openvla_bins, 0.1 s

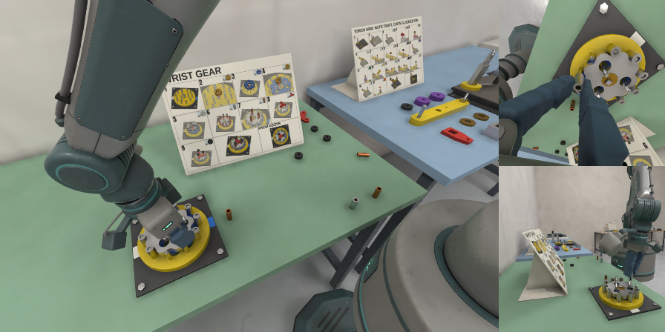R -142 136 458, 16 61 77, -69 -49 53, 14. Camera 499, -4 -72 -69

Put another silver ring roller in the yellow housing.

128 129 129 128 128 128 26
